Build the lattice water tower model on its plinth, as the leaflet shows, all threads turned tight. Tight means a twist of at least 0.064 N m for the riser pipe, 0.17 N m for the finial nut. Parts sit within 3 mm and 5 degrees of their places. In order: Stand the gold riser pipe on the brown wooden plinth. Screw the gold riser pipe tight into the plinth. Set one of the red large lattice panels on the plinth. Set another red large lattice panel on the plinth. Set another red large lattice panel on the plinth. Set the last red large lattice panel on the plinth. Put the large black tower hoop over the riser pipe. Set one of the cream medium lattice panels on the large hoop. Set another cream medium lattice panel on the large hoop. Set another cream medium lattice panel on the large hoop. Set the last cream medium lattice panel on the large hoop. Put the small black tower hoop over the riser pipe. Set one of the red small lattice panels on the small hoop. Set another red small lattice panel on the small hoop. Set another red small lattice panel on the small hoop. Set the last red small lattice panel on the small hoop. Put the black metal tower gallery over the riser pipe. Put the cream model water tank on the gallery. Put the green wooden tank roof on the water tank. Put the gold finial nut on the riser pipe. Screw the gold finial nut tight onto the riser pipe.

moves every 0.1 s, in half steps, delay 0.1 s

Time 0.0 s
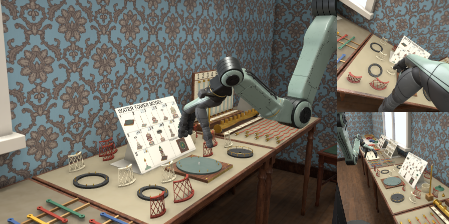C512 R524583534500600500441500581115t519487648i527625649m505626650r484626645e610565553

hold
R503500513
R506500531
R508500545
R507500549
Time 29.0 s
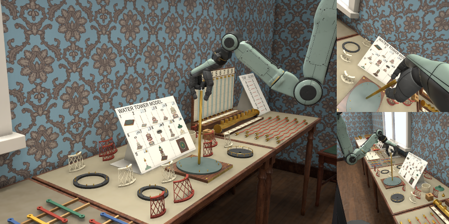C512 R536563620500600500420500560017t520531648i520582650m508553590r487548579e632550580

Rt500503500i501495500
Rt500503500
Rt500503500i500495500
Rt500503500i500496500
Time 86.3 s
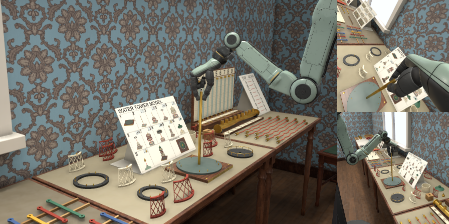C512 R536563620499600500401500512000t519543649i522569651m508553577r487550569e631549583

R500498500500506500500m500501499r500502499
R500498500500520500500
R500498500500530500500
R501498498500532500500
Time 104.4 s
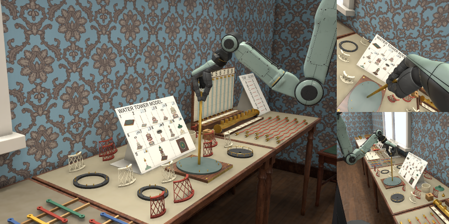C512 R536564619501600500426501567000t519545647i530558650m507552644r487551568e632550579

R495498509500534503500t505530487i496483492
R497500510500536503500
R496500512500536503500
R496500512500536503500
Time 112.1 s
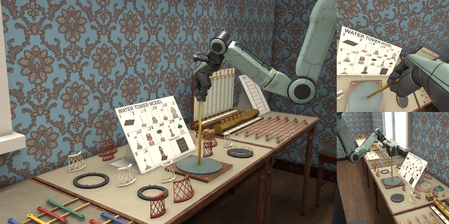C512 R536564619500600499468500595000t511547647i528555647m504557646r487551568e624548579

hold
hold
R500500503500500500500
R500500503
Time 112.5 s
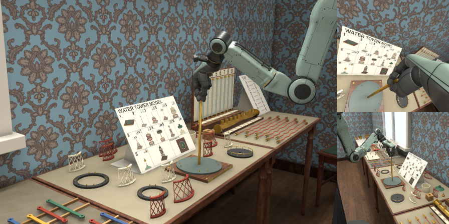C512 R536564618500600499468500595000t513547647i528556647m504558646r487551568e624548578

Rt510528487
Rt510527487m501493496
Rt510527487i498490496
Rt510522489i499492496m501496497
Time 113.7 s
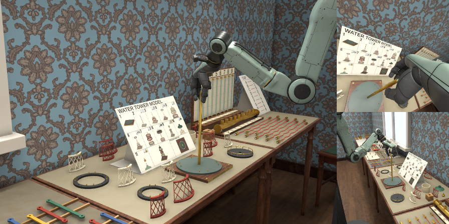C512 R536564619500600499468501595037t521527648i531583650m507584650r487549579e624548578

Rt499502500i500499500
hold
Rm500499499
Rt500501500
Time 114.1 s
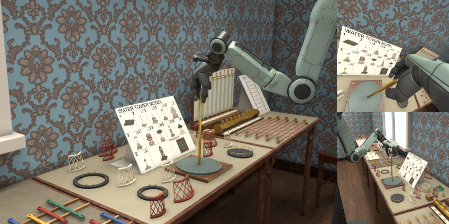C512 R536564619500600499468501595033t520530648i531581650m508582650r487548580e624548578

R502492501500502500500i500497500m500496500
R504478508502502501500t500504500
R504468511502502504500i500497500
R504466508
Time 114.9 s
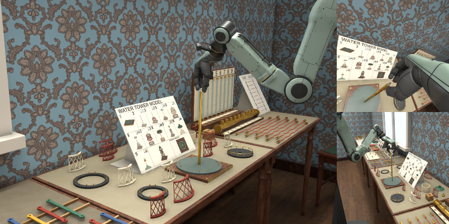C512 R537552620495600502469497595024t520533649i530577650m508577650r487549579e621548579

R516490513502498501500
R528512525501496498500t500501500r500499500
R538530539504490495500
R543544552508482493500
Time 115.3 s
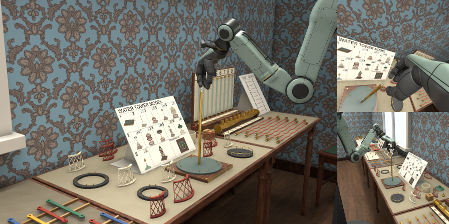C512 R542552625496600503467496594024t520535648i530577650m508578650r487549580e623548580

R540554563511478493500
R533562570513474493500
R525566574516472493500
R520568575516472493500
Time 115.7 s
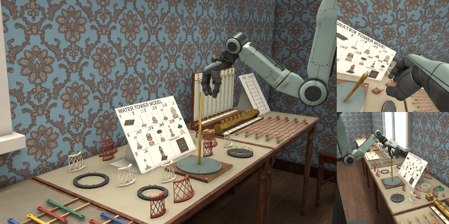C512 R550564639501599511450491586024t520535648i530578650m508578650r487548580e636550578

R514568575516472493500
R511568576516472493500
R507568577515472494500
R504568578514476496500
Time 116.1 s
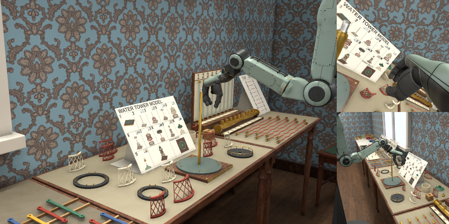C512 R553579657504598522432487572024t520535648i530578650m508578650r487548580e642551577

R504568578513480497500
R503568579511486499500
R503566582507492501500
R505564581
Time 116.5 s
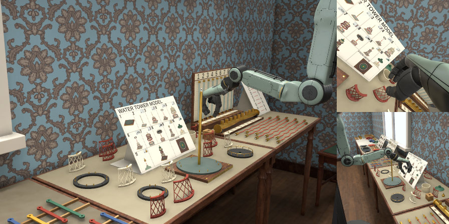C512 R554594675503596529422484561024t520535648i530578650m508578650r487548580e639550580

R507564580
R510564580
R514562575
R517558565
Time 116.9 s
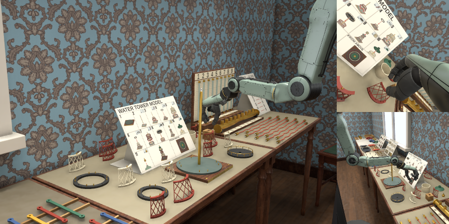C512 R556607690503596529422484560024t520535648i530578650m508578650r487548580e633549590

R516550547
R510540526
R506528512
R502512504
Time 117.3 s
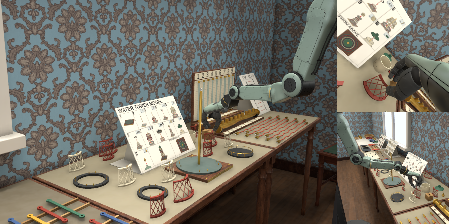C512 R560619701502595530422483560024t520535648i530578650m508578650r487548580e629547599

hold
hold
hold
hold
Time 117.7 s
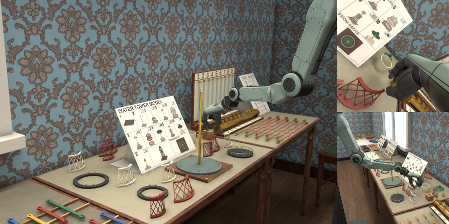C512 R560620701502595530422483560024t520535648i530578650m508578650r487548580e629546599

hold
R503496490497496495500
R505492478495492491500
R508488468493486487500
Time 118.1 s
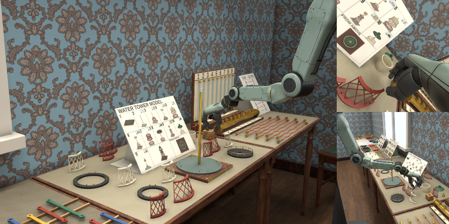C512 R560619700504596529420486559024t520535648i530578650m508578650r487548580e629547599

R510488459489482481500
R505494455488482480500
R502504456489484481500
R500512462491488485500
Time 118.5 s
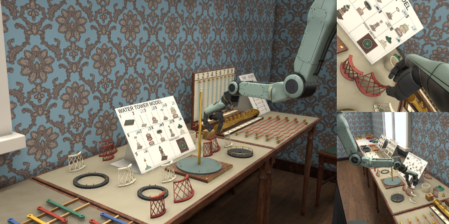C512 R562618690514596523412501548024t520535648i530578650m508578650r487548580e630547597

R498514470493492492500
R498510483495496496500
R499504494498498499500
hold
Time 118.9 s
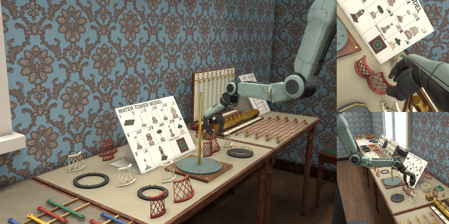C512 R562620685518596520410508543024t520535648i530578650m508578650r487548580e630548595

hold
R502516501
R503532500
R503536500
R502530501500502500500
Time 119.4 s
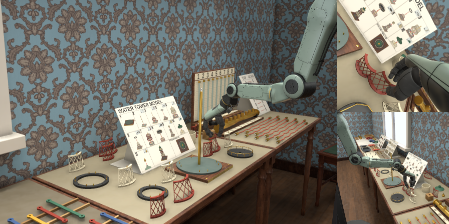C512 R562624685518596520410508543024t520535648i530578650m508578650r487548580e630547596

R502518501
hold
hold
Rt500501500i500499500m500499500
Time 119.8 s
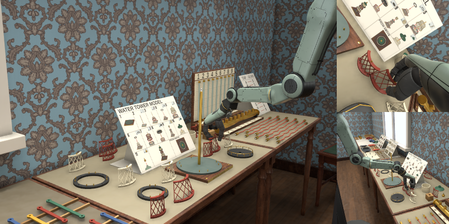C512 R563628685518596520411508544024t520535648i530578650m508578650r487548580e629547597

Rt500504500i500496500m500495500
hold
Rt499504500i500496500m500495500
Rt499504500i500496500m500495500
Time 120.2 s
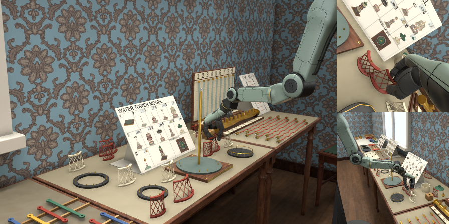C512 R563628685518596520411508544017t520538648i530574650m508574650r487548580e629547597

Ri500496500m500495500
Rt500504500i500495500m500495500
Rt500504500i500495500m500495500
Rt500504500i500495500m500495500
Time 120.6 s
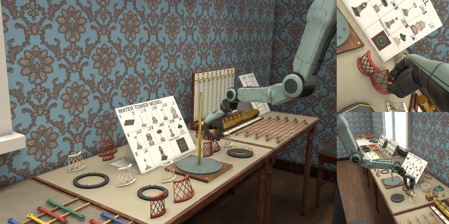C512 R563628685518596520411508544007t519542649i530569650m508568650r487548580e629547597

Rt500504500i500495500m500495500
Rt500502500i500495500m500496500
Rt501506498i499498499m500497498r500500499
Rt501513495i499495497m500495496r500500497
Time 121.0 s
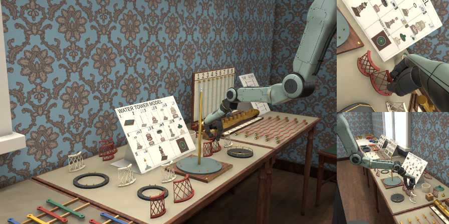C512 R563628685518596520411508544001t519544649i531564651m508564651r487548580e629547597

Rt502518493i498494496m499493495r500500496
Rt501515495i499493497r500500496
Rm499494497r500500496
R500496500t500509497i499494498m500495498r500500497
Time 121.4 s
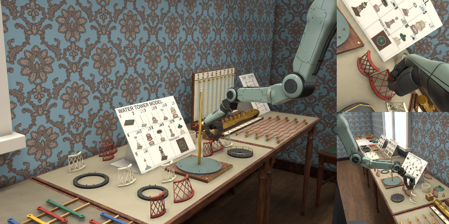C512 R563628685518596520411508544000t520549647i530564649m508562649r487548576e629547597

R498482499t500507498i499495499m500496499r500500497
R500466497r500501497
R500462497i499495498r500501497
R500466497t500510497i499494498m499494498r500501497
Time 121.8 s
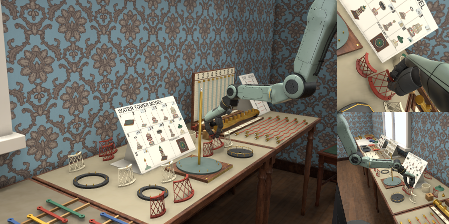C512 R562623685518596520410507544000t520548648i530563650m508563649r487549571e630547596

R498480499t501512496m499494497r500501498
Rt501514495i498494497m499493496r500501498
Rt501515495i498493497r500502499
hold
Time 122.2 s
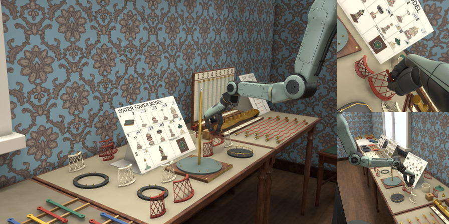C512 R562620685518596520411508544000t520549648i530563649m507562649r487550568e630548595

R500496497500498500500m500493497
R501484493499494502500
R501472486500488503500
R501466473500480503500
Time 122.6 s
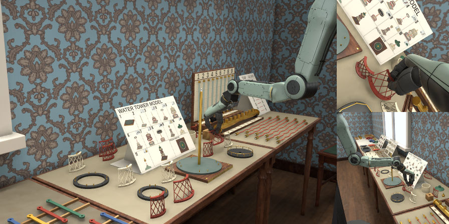C512 R562617684517596521409507541000t520549648i530563649m508563650r487551568e631548594

R503464458499474504500
R503466448499470504500
R502468443499466504500
R501472444496464505500
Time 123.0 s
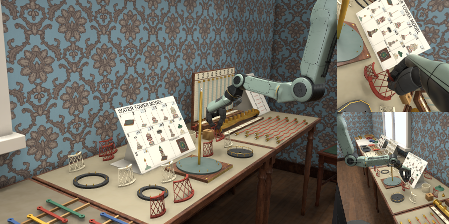C512 R562610674509597524402504521000t520549648i530563649m508563650r487551568e635549589

R499478448496466505500
R496482451498466506500
R495486452497466507500
R495488455495466506500
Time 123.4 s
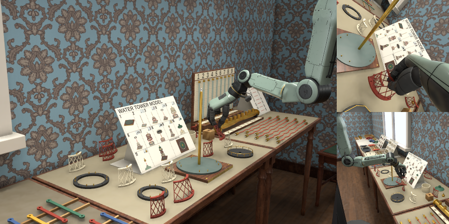C512 R561605662498597524400499494000t520549648i530563649m508563650r487551568e639550584

R494492457496464505500
R491498460498464506500
R489502463497466507500
R489504466495466506500
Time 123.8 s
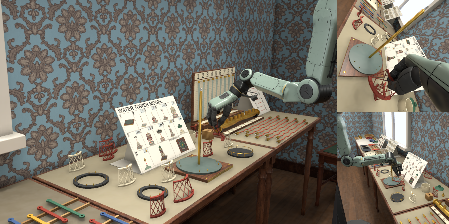C512 R559603653487597521405494468000t520549648i530563649m508563650r487551568e639550583

R488506467496464505500
R485512467496464505500
R484516469496466505500
R482520468496466505500
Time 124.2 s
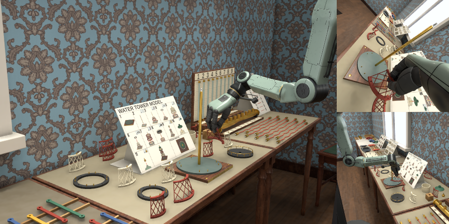C512 R556606645478597514418490444000t520549648i530563649m508563650r487551568e637550586

R480522471498466506500
R480530471498466506500
R479534472496466505500
R482532475497472503500
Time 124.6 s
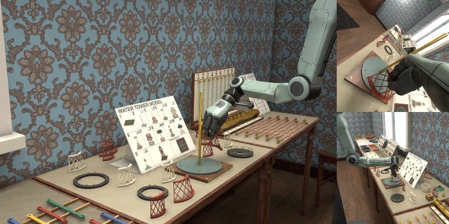C512 R551612638472596506436486425000t520549648i530563649m508563650r487551568e633549591

R485530480499478502500
R487526482t500513495m499492496
R490520484500496500500
R495512491
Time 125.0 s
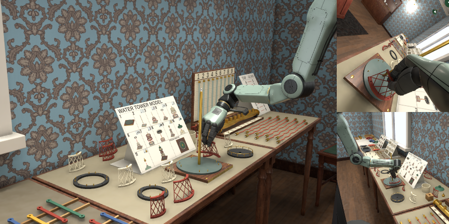C512 R547618633470595501447484417000t520549648i530563649m508562650r487551568e628547596

hold
hold
hold
R500500497497502503500
R499502494
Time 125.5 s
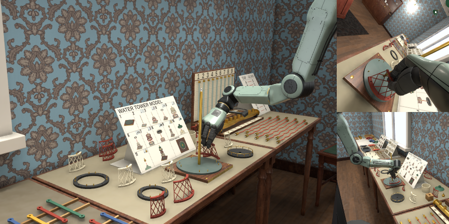C512 R547619633470595501447484416000t519549648i530563649m508562650r487551568e628547596

R498504493497502503500
R498504493498502506500
hold
hold
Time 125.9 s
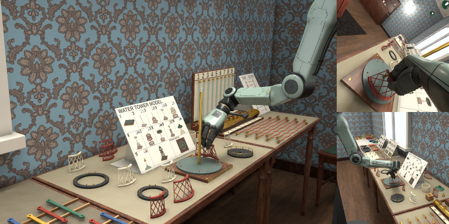C512 R546620632468595499447481418000t519549648i530563649m508562650r487551568e629547595

hold
R500506497
R500514497498500499500
R500516497
